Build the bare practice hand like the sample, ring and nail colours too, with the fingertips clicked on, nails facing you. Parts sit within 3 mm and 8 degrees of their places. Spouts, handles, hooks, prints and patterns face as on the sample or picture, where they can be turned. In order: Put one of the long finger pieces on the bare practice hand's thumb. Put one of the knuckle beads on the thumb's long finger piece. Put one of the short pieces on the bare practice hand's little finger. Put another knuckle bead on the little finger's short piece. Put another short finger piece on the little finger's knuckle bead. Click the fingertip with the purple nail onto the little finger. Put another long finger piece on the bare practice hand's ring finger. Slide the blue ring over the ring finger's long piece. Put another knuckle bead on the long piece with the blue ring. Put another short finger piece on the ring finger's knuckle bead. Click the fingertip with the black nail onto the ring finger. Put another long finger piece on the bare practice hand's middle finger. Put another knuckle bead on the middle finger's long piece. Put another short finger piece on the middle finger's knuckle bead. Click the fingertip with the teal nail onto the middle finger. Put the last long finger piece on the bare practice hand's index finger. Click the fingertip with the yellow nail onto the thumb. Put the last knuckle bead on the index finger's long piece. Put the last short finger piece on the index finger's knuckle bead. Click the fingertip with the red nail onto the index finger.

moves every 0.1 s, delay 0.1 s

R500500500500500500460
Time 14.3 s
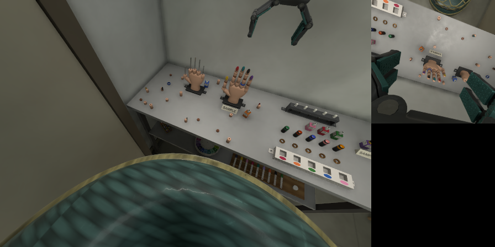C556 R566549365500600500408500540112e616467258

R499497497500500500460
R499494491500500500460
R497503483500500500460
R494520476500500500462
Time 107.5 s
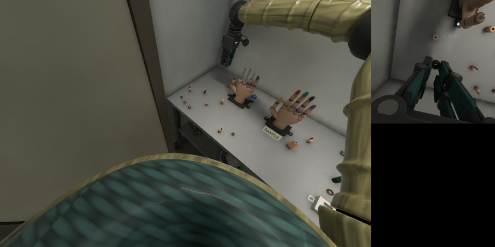C556 R560610436500600501426501432015e603530328

R518461468e526470472
R519464465e527472469
R520467463e527474468
R522472461e528476465
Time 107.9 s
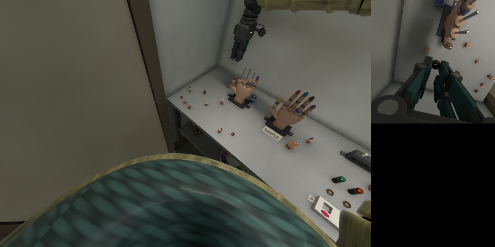C556 R568594421500600501426501432015e615516315

R523478458e530480463
R523489457e531487464
R520503460e529494469
R515513469
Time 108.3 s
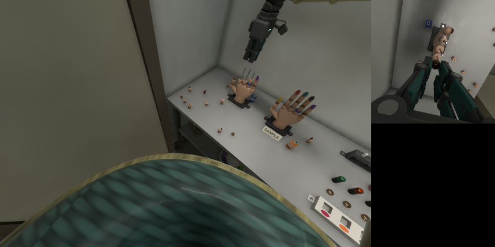C556 R577587404500600501426501432015e628507299

R508516482
R502511492
R500505498
hold
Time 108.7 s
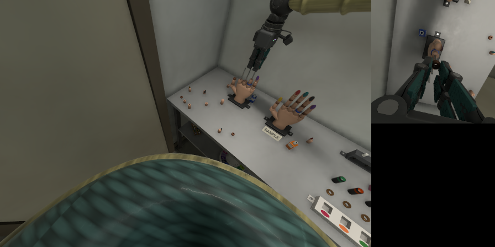C556 R581592397500600500426500432015e635507293

hold
hold
R499502500500499500500
R500504499
R499505500
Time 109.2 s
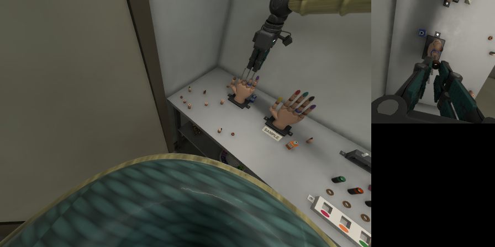C556 R581593397500600500427500432015e635508293

R499505500
R499506500
R500506500
hold
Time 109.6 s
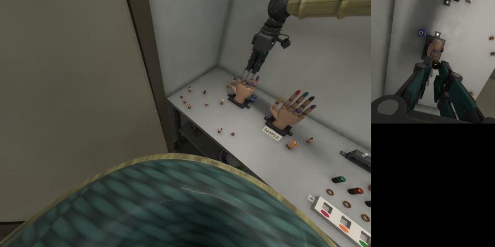C556 R581595397500600500427500432015e635508294

hold
hold
R499505500
R500511500
R500516500e503508504
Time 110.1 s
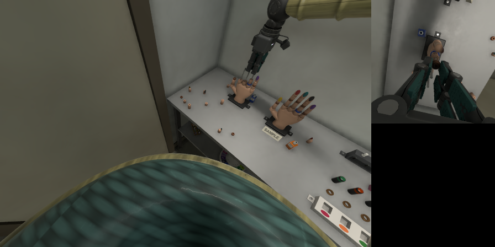C556 R581597397500600500427500432015e635509294

R500517500e503509504
R500514500e502507503
R499510500
R499504500
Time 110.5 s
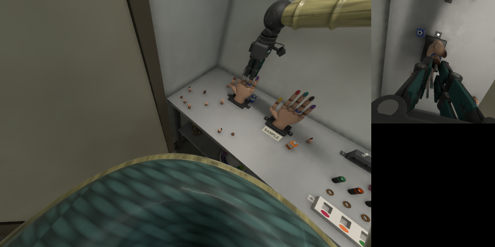C556 R581604397500600500427500432015e636512296

hold
hold
R500500500500500500515
hold
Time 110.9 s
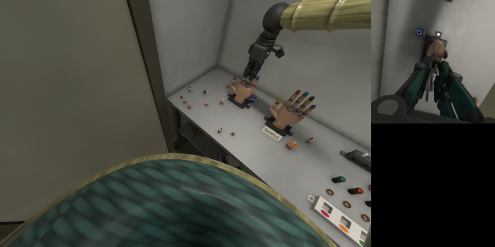C556 R581605397500600500427500432015e636512296

hold
hold
R500495500
R500488500
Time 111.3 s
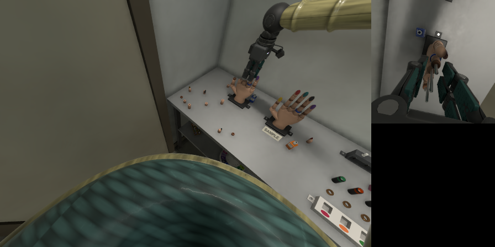C556 R581605397500600500427500432031e636512296

R499479500
R499471499e498490494
R494468507e493491500
R486472518e483493512
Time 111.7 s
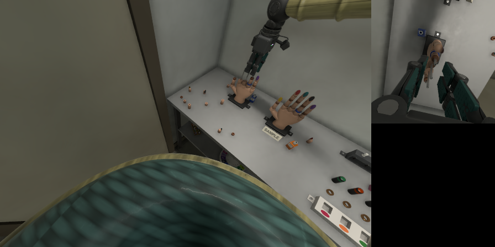C556 R581594397500600500427500432031e635509294

R478482531500500500506e474498524
R476494540e469506533
R478508542e469514536
R481521540e471520536
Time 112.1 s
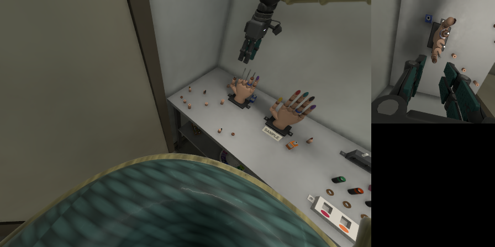C556 R572588411499600500427500432037e626508303

R484532535e476525533
R487540529e481527529
R489544525e484528525
R492547521e486528523
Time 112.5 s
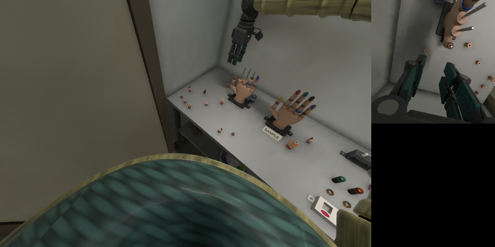C556 R565603425500600499427499432037e614518317

R495549518e489529520
R497550515e491530518
R498547513e493530515
R500543510e495527512
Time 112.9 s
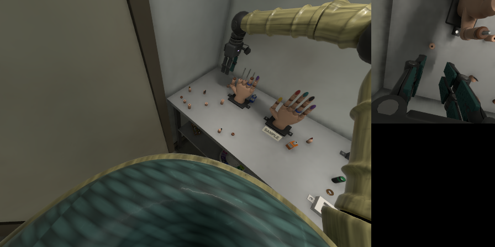C556 R562623433500600499427499432037e608531326

R502535506e497521509
R501524502e499514505
R500513501
hold
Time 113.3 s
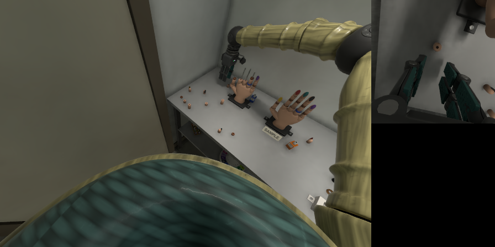C556 R563636435500600500427500432037e607541330

hold
hold
R504504497
R508510493
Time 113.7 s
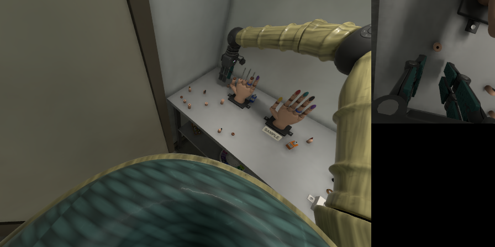C556 R563637435500600500427500432037e607541330

R511515491
R510518490
R507516493
R503512497
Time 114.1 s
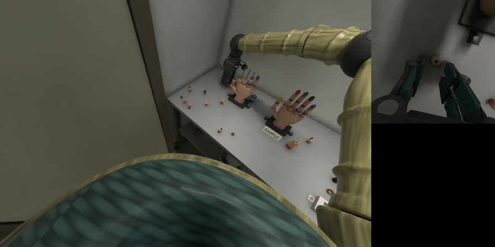C556 R567644431500600500427500432037e611542328

R500506499
hold
hold
hold
R500500500500500500464
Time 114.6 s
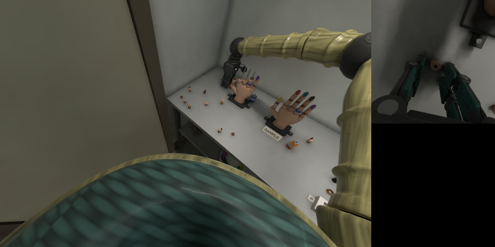C556 R568646431500600500427500432037e611544328

hold
hold
hold
R500498500
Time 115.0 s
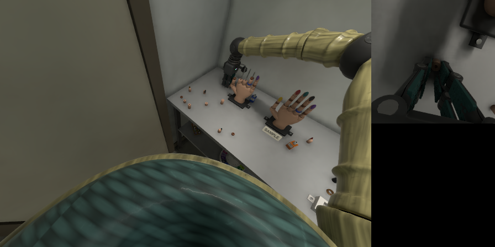C556 R568646431500600500427500432017e611544328

R500492500
R500482500e502493498
R500469500e503487495
R500460499e502480493
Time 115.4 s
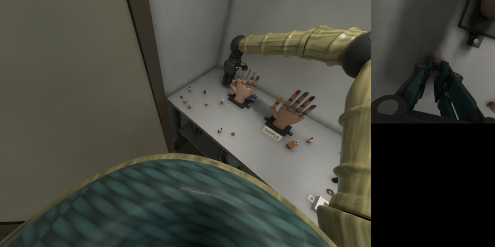C556 R568644431500600500427500432016e612542328

R501452498e501476492
R501447497e501473491
R502447495499500500500e502474489
R504448493e503474487
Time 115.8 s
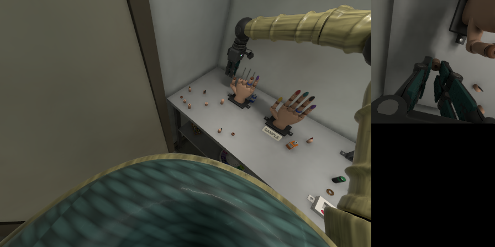C556 R568626431500600501427500432016e613531324

R507449489e506473484
R509450484e510472480
R512455476e516473475
R514462469e521475471
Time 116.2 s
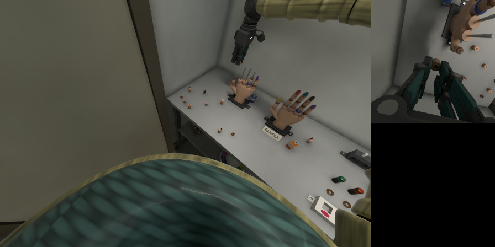C556 R571600426500600500427500432016e616519316

R515471461e525476466
R514480455e528479463
R513493454e528485465
R511504459e525491470
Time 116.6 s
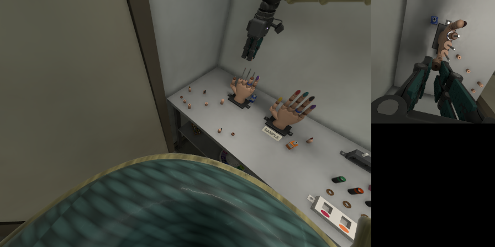C556 R577587410500600501427500432016e627509302

R507512473e516498482
R504513486e509503492
R501509495
hold
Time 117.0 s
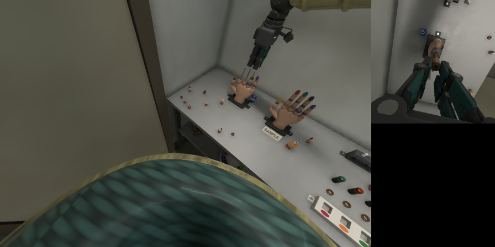C556 R581590397500600500427500432016e635507293

hold
hold
R500503500
R500505499
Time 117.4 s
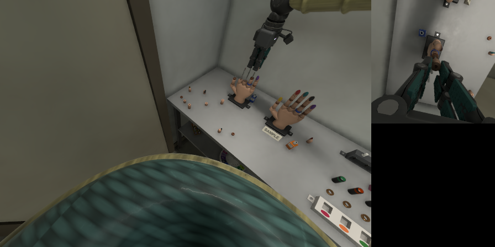C556 R581591397500600500427500432016e635507293

R500505499
R499505500
R499506501
R499506500
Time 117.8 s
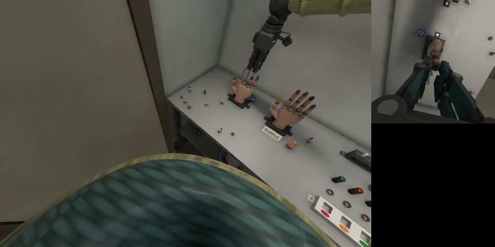C556 R581594397500600500427500432016e635508293

hold
R500501499
R500500500
hold
R500501500
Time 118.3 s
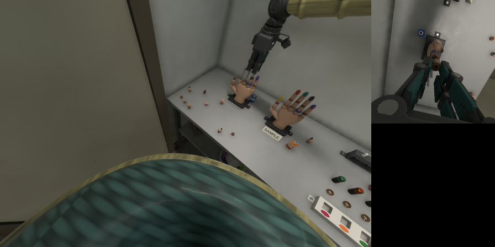C556 R581595397500600500427500432016e635508294

R500507500
R500512500
R500514500e502506503
R500511500e503507503
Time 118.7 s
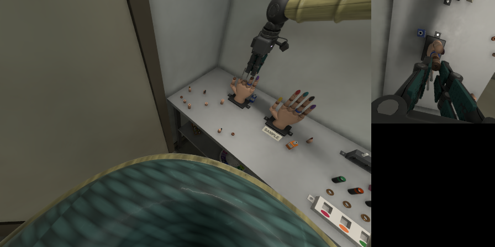C556 R581599397500600500427499432016e635509294

R500505500
R499501500
hold
hold
R500500500500500500516
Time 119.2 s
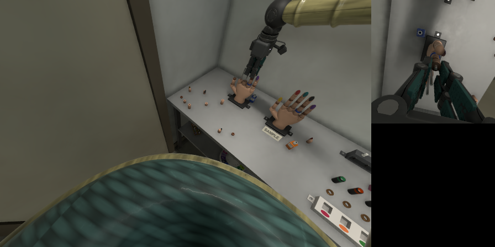C556 R581601397500600500427500432016e636511295

hold
hold
hold
R500498500
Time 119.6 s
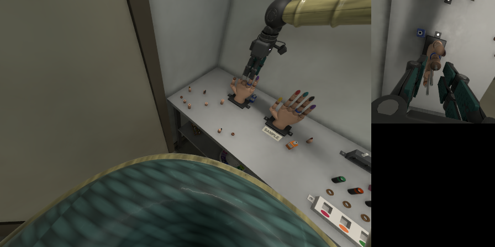C556 R581601397500600500427500432033e636511295

R500491500
R498482500
R492474500500499499500
R484471499500496499500e492489499
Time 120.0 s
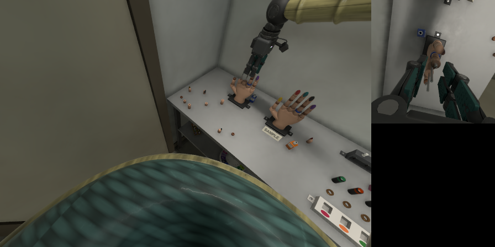C556 R581597397499600500427499432033e635509294

R472478500500489500500e490494506
R463490502500484500503e486498513
R458502505500482500500e482503519
R457510506500481500500e482508522
